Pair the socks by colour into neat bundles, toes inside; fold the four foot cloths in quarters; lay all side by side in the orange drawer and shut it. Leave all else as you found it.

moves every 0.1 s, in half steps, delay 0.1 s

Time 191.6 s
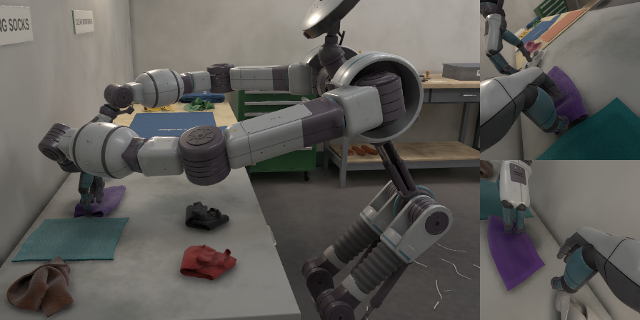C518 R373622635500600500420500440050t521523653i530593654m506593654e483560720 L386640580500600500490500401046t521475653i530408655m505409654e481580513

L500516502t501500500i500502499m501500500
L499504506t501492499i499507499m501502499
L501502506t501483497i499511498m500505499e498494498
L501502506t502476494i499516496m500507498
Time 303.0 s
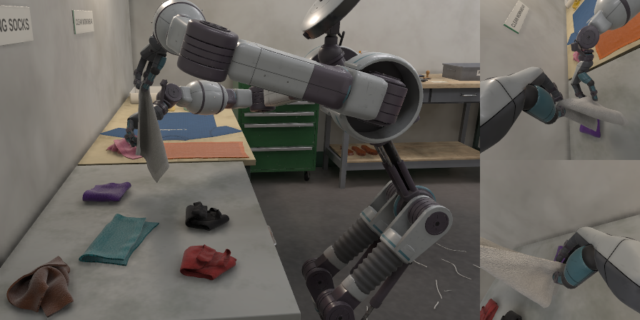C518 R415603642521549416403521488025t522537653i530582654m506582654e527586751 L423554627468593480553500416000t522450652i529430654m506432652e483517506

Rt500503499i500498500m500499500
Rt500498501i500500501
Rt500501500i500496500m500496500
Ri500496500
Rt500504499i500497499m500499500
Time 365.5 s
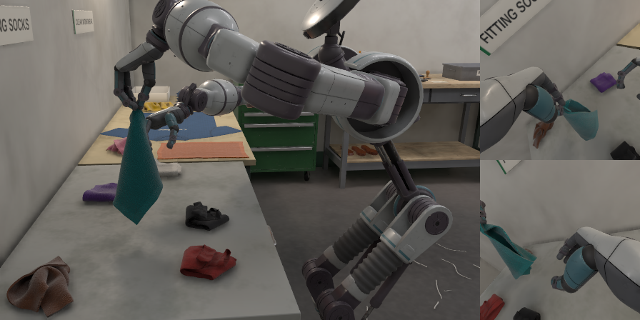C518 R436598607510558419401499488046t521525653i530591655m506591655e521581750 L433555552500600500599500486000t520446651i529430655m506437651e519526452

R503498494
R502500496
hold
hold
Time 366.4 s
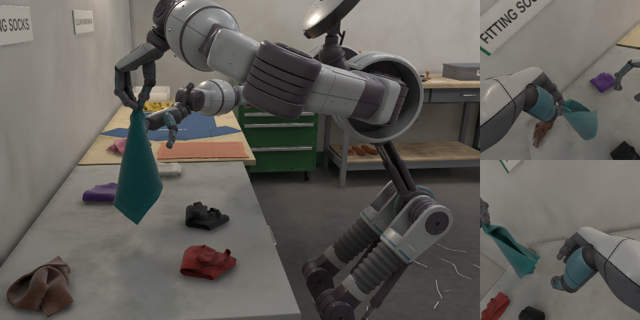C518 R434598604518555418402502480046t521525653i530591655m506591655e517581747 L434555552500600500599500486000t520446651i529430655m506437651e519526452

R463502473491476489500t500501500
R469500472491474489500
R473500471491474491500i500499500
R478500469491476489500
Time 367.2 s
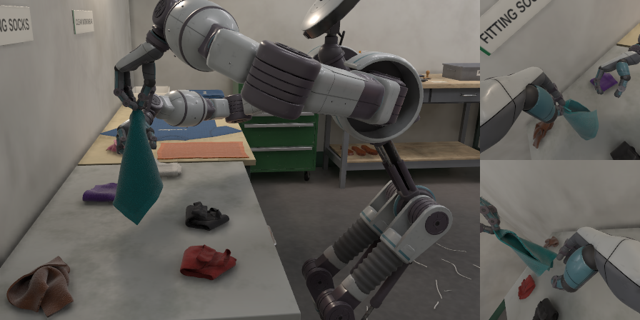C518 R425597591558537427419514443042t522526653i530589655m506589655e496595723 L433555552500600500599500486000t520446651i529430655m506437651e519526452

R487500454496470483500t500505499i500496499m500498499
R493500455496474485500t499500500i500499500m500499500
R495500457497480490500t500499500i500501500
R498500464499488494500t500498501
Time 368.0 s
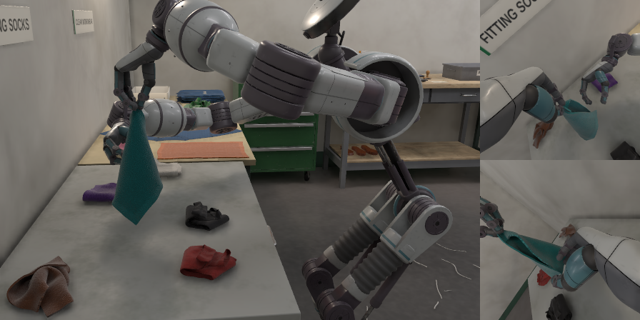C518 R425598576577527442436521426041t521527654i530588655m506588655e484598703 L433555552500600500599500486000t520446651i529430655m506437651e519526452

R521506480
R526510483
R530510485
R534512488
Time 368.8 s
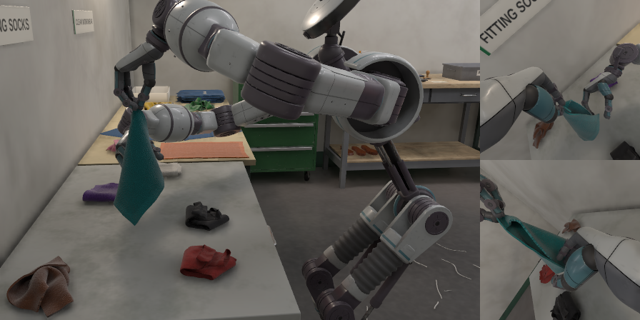C518 R435601571576527441436521426041t521527654i530588655m506588655e487602705 L433555552500600500599500486000t520446651i529430655m506437651e519526452

hold
R500500500
hold
hold
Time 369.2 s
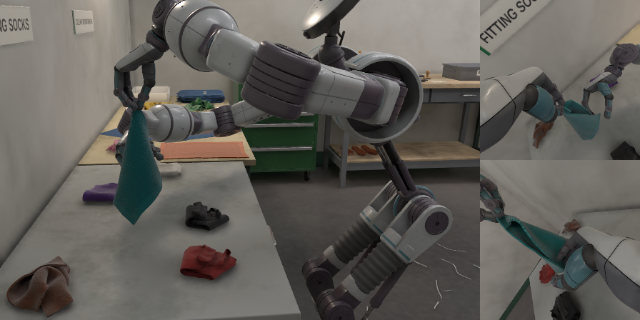C518 R435601571576527441436521426041t521527654i530588655m506588655e487602705 L433555552500600500599500486000t520446651i529430655m506437651e519526452

hold
hold
hold
hold
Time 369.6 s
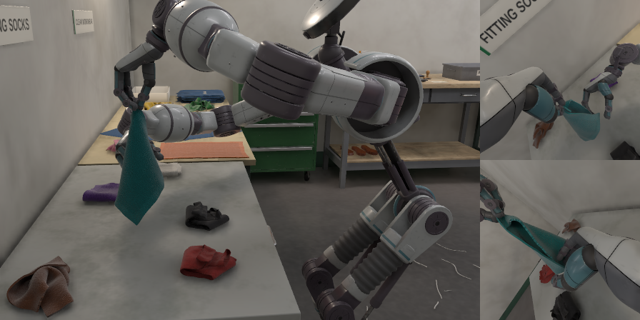C518 R435601571577527441436521426041t521527654i530588655m506588655e487602705 L433555552500600500599500486000t520446651i529430655m506437651e519526452

hold
hold
hold
hold
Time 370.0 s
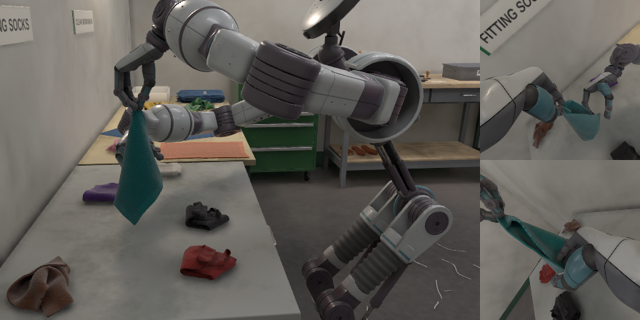C518 R435601571577527442436521426041t521527654i530588655m506588655e487602705 L433555552500600500599500486000t520446651i529430655m506437651e519526452

hold
hold
hold
hold
hold
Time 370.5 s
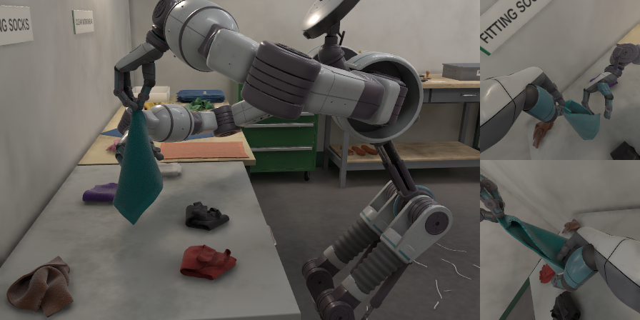C518 R435601571577527442436521426041t521527654i530588655m506588655e487602705 L433555552500600500599500486000t520446651i529430655m506437651e519526452

hold
hold
hold
R504500498t500502500i500499500m500499500
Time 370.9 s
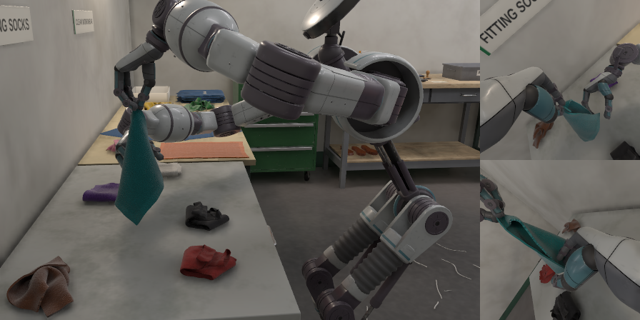C518 R435601571577527442436521426041t521527654i530588655m506588655e487602705 L433555552500600500599500486000t520446651i529430655m506437651e519526452

R509502495t500504499
R511504495t500508498i500496499m500498499
R511502495t500503500i500498500m500497500
R510502497t500500501i500499500m500499500
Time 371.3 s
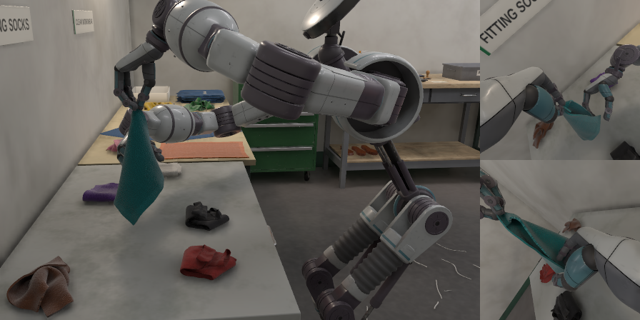C518 R437601570576527441436521426032t521533652i530585654m506586654e487602706 L433555552500600500599500486000t520446651i529430655m506437651e519526452

R508502497t500502500i500498500m500499500
R506500497t500501500i500499500m500498500
Ri500500501m500499500
R502500500t500505499i500498500m500498500
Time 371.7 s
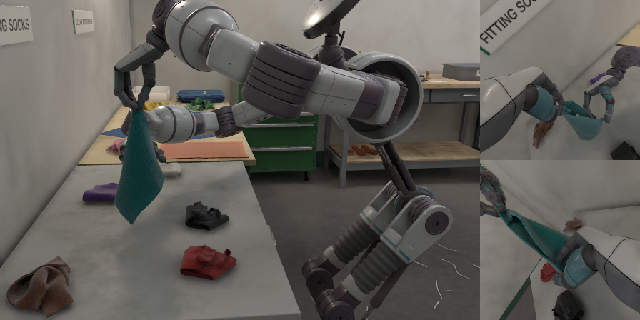C518 R438602569576527442436521426031t521533653i530585654m506584654e488602706 L433555552500600500599500486000t520446651i529430655m506437651e519526452

Rt500502500i500498500m500498500
R500500500t500499500m500499500
R500500498t500501500i500497500m500499500
Rt500499500i500499500
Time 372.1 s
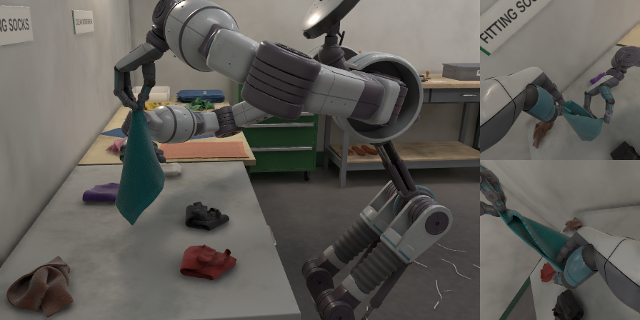C518 R439602569576527441436521426027t521535653i530582655m506583654e488603706 L433555552500600500599500486000t520446651i529430655m506437651e519526452

hold
Rt500505499i500497499m500498499
Rt501510498i500493498m500496499
Rt501512497i500492498m500496499
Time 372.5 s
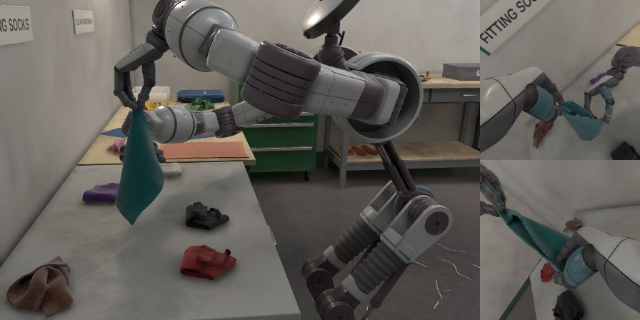C518 R439602569577527442436521426020t522539652i530578654m506581653e488603706 L433555552500600500599500486000t520446651i529430655m506437651e519526452

Rt500497501i500501501m500499501
Rt499496501i500503501m500501501
Rt500500501i500500501m500499500
Rt501509498i500494498m500497499
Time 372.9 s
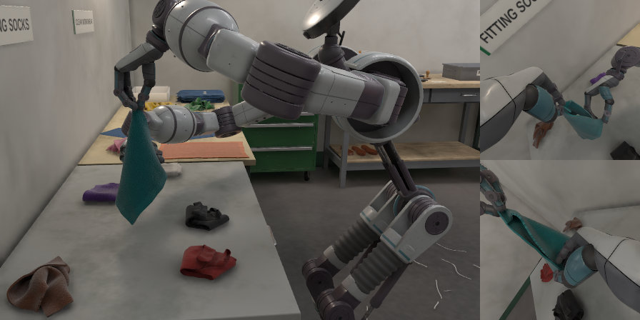C518 R439602569577527442436521426018t522540652i530578654m506579654e488603706 L433555552500600500599500486000t520446651i529430655m506437651e519526452

Rt501511497i500493498m500496499
Rt499495502i500502501m500499501
Rt499495502i500503502m500502501
Rt500500501i500500501m501500500
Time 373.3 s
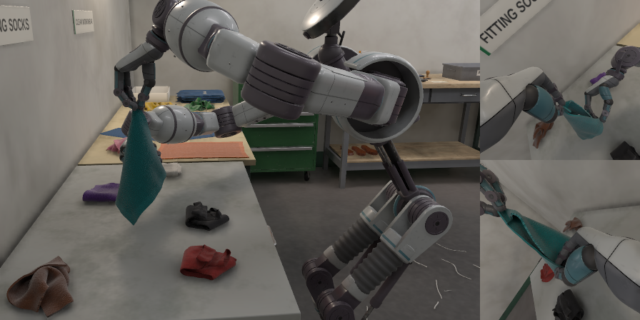C518 R439602569577527442436521426013t522543652i530576654m506577654e488603706 L433555552500600500599500486000t520446651i529430655m506437651e519526452

Rt501510497i500493498m500497499
Rt501511497i500492498m500495499
R502500500t499495502i500501501m499499501
Rt499494502m500502501
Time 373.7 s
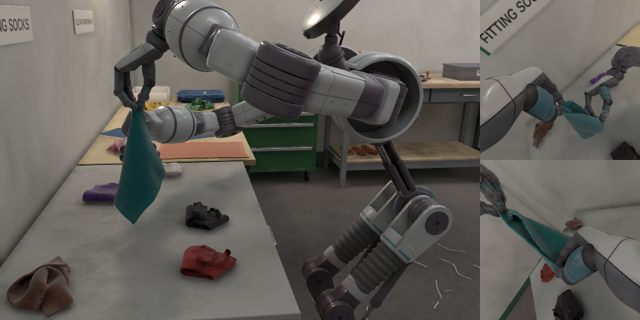C518 R439602569577527442436521426004t522549651i530571653m506574654e488603706 L433555552500600500599500486000t520446651i529430655m506437651e519526452

Rt499500500i500499500m500501500
Rt501507498i500495498m500497499
Rt500499501i500499500m500499500
R500500498t500497502m500497501
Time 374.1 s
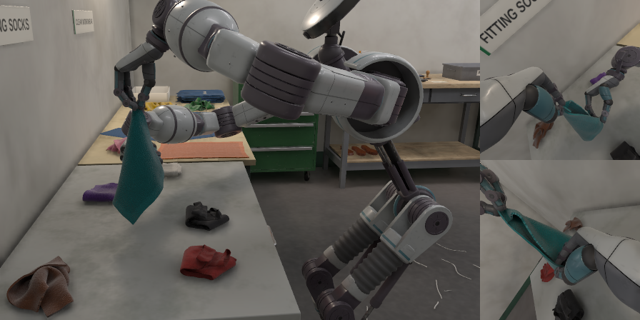C518 R439602569576527441436521426003t522548652i530570653m506574654e488603706 L433555552500600500599500486000t520446651i529430655m506437651e519526452

Rt500499500i500501500m500501500
Rt501508497i500495498m500498499
Rt501513496i500492498m500496499
Rm500496499
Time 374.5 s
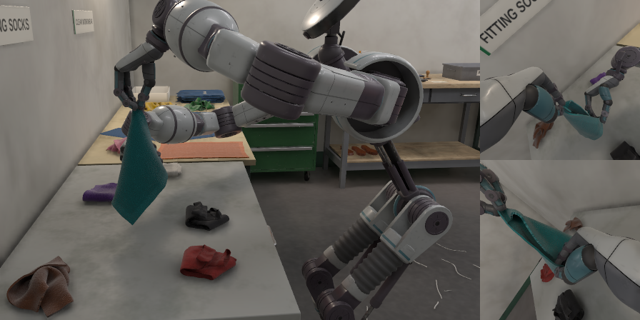C518 R439602569577527442436521426001t522549651i530569653m506572653e488603706 L433555552500600500599500486000t520446651i529430655m506437651e519526452

hold
Rt501509497i499493497
Rm500499500
Ri499493498
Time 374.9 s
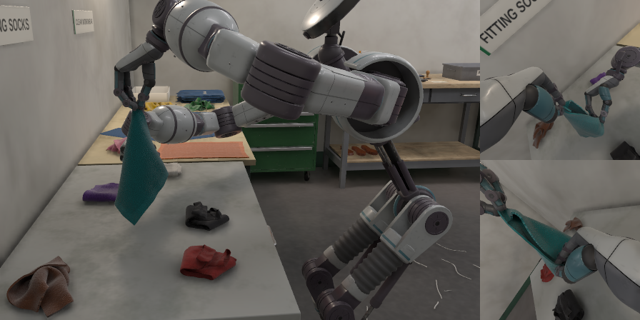C518 R439602569576527441436521426000t522551651i530569654m506570653e488603706 L433555552500600500599500486000t520446651i529430655m506437651e519526452

hold
hold
Rt501509497i500492497
Rt501510497m500499499
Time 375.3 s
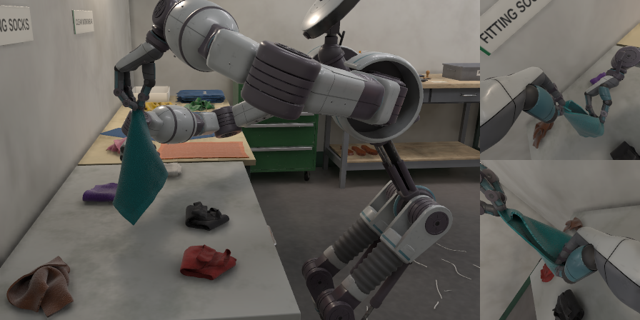C518 R439602569576527441436521426000t522551652i529569654m506569653e488603706 L433555552500600500599500486000t520446651i529430655m506437651e519526452

hold
hold
Rm500499500
hold
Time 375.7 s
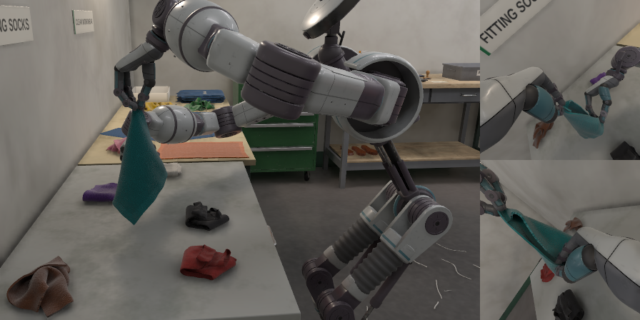C518 R439602569576527441436521426000t522551652i530569654m506569653e488603706 L433555552500600500599500486000t520446651i529430655m506437651e519526452

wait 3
R495490511507506511500e499474522 L505500493500496500500
R489480523512512520500e501454540 L512502487502494500500
R488474529515514524500 L516504486502494500500
R491476525517514522500 L514506486502496498500
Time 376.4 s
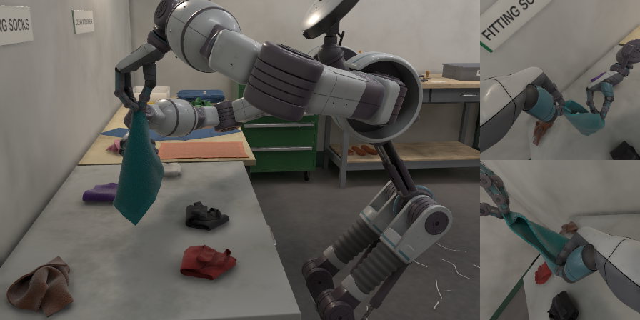C518 R437599572569539439429518432000t522551652i530569654m506569653e488595712 L435556550500600501599500489000t520446651i529430655m506437651e521527450

R489474523517514522500 L510506485502496498500
R489476523517514522500 L508508485504494498500
R491474521519514522500 L508510487504494500500
R496474520520514521500 L507510489504494500500
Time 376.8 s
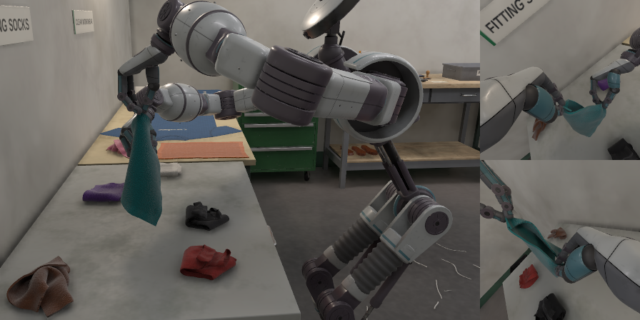C518 R434594577554558439420514442000t522551652i530569654m506569653e489584720 L437557547500600504600500493000t520446651i529430655m506437651e524529448

R498472518520512521500 L505508489
R500472516522512519500 L503510490504496500500
R500472514524512519500 L501512490504496498500
R502472514524512519500 L501516490504494498500
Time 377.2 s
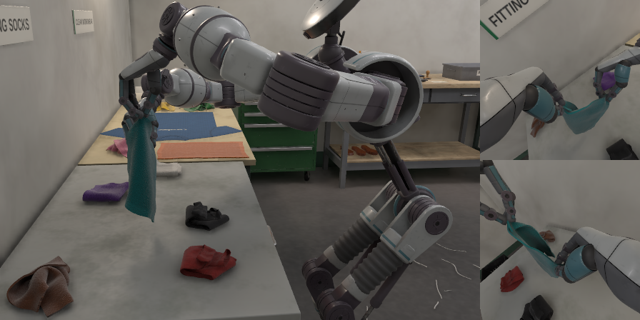C518 R433589581539574445413510452000t522551652i530570654m506569653e488574723 L438560545501600507600500496000t520446650i529430655m506437651e527531446

R504472515524512519500 L499516490504494500500
R502470514524512519500e490448501 L501518490504496500500e512506487
R503470512526512519500 L501520492506496501500e516510488
R503468512526512517500 L501520492506496501500e513512490
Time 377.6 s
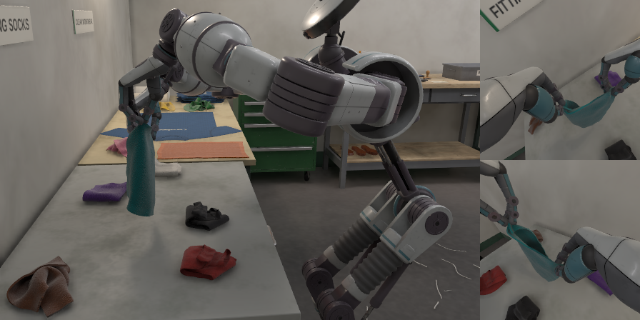C518 R433583585522587456408505462000t522551652i530570654m506569653e486564724 L438563543500599510600500500000t520446650i529430655m506437651e529533444

R503470508526512515500 L501522492506496501500e513512490
R501468508526512515500 L501522492508496501500
R501470506527512513500 L501524492508496499500
R502470502527512511500 L501526494508496499500
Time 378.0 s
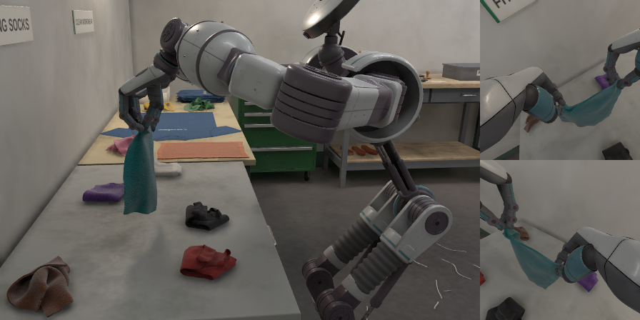C518 R433577588509596472404501472000t522552652i530570654m506569653e482554719 L438569542500599516600500503000t520446650i529430655m506437651e532536442

R502468498527510509500 L500522496508496501500
R502472498525508507500 L500524496510496501500
R503470494526508505500 L500526498516496502500
R501468492524508505500 L500528500520494502500
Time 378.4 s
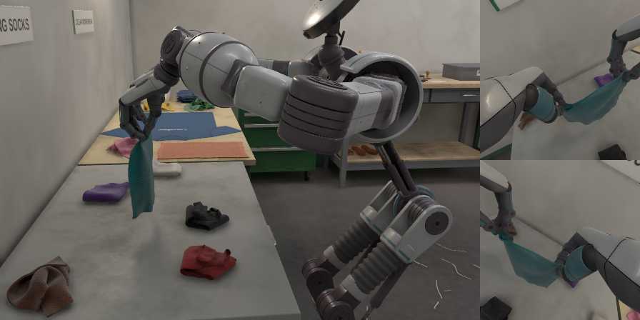C518 R433571588502599490402500479000t522552652i530570654m506569653e477545711 L438574542499597524600500506000t520446650i529430655m506437651e535540439

R501468488524508505500 L500532500524494501500
R502468486524508503500e476446445 L500534502530494502500
R502466482524506503500 L500536504534494504500
R502468482522506503500 L500536504536496504500
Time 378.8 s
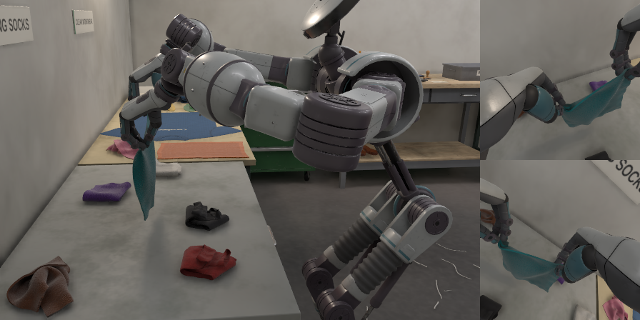C518 R433564586499600506401500485000t522552652i530570654m506569653e472535700 L438580543496590543599500510000t520446650i529430655m506437651e542547435

R502472482520506502500 L499536506538496505500
R502474482518504502500e492442451 L499534508538496505500
R502476482516502502500e499436460 L501532510536498504500
R504478484516500502500e500442464 L501530510534500504500e529526489
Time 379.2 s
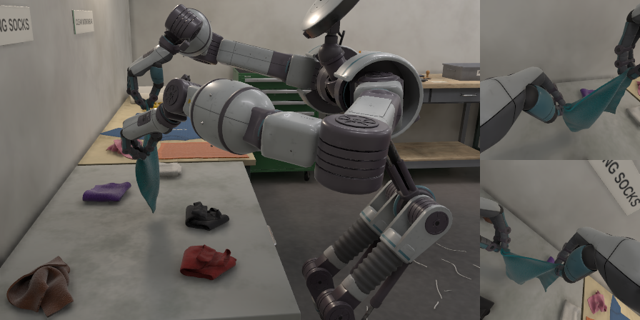C518 R433558583498598520401500488000t522552652i530570654m506569653e470523689 L438587546492576565599500512000t520446650i529430655m506436651e550556432

R504482482514500502500e500452464 L501528512532500504500e525522491
R502482480512500503500e502452464 L498526514532498506500e519524496
R501486476510500501500e503458462 L498530516532498504500e514530498
R501486476510500501500e505458462 L496526518532500504500e510530499
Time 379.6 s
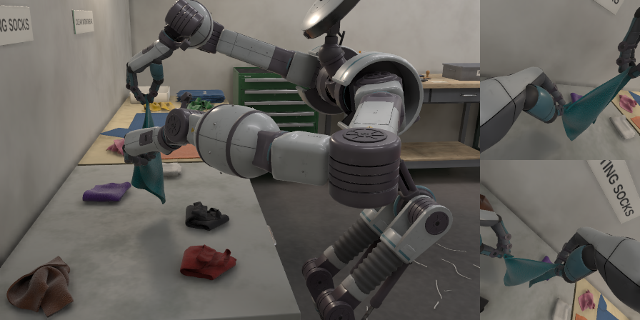C518 R434555579497596529401500488000t522552652i530570654m506569653e470513681 L438592550490558581599500512000t520446650i529430655m506436651e554561431

R503488474510500501500e505460462 L496524520532500504500e504532502
R503490476508500501500e504464466 L498524520530500504500e500532504
R502494484e504476480 L499516512520500502500
Re500496496 L500506504
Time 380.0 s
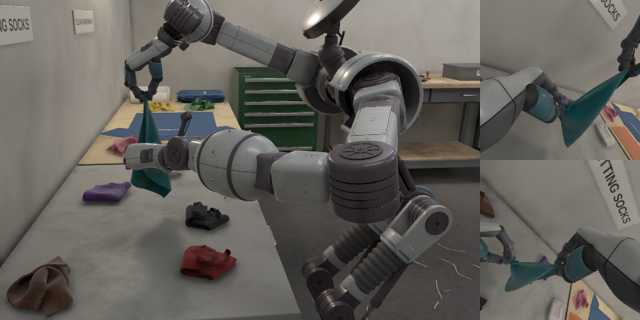C518 R434553574496594534401500488000t522552652i530570654m506569653e471506674 L437595554489541591599500512000t520446650i529430655m506436651e554567432

hold
hold
hold
hold
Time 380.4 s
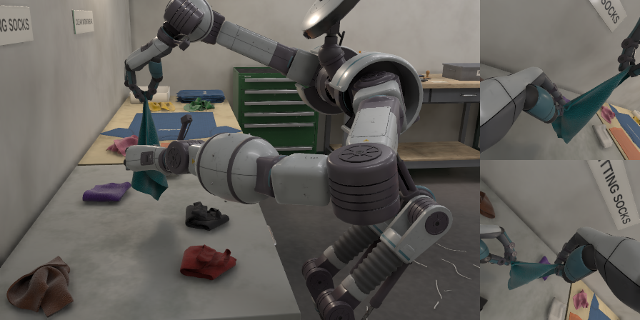C518 R434553575496594534401500488000t522552652i530570654m506569653e471506674 L437595554489540591599500512000t520446650i529430655m506436651e554567432

hold
hold
hold
hold
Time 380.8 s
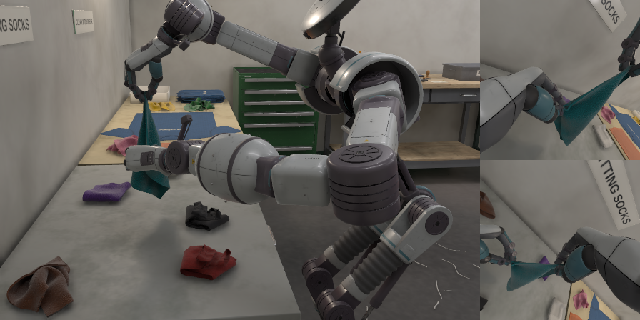C518 R434553575496594534401500488000t522552652i530570654m506569653e471507674 L437595554489540591599500512000t520446650i529430655m506436651e554567432

L500500498
hold
hold
hold
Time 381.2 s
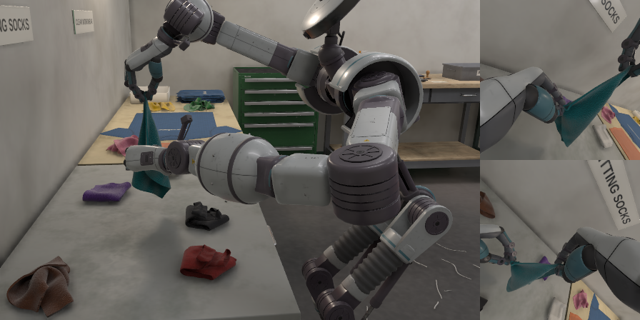C518 R434553575496594534401500488000t522552652i530570654m506569653e471507674 L437595553489540591599500512000t520446650i529430655m506436651e554567432

hold
hold
hold
hold
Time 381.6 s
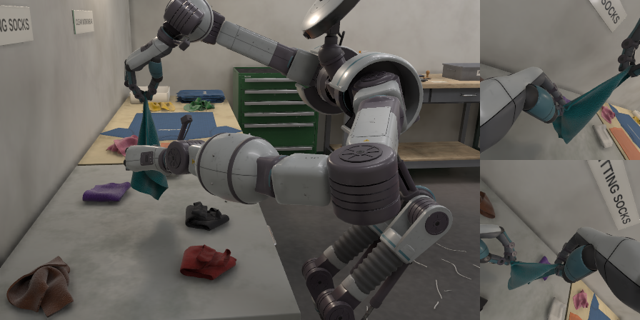C518 R434553575496594534401500488000t522552652i530570654m506569653e471507674 L437595554489540591599500512000t520446650i529430655m506436651e554567432

hold
Lt504487495i500514494m500501500
Lt503497499i500508497m500497501
Lt502509502i500499499m500491502
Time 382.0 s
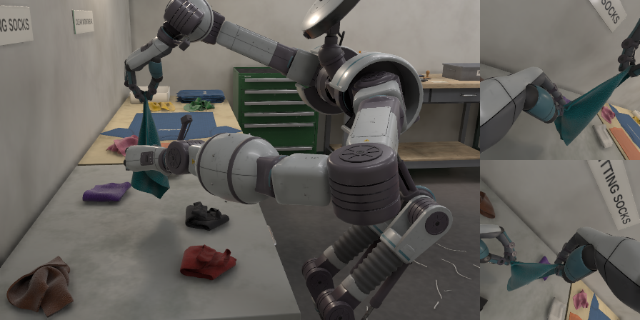C518 R434553575496594534401500488000t522552652i530570654m506569653e471506674 L437595554489540591599500512000t520446651i530430655m506436652e554567432

Lt501511503i500497500m500491503
Lt501511503i500495501
Lt500505501i500497501m500498501
Lt500504500i500496500m500497500
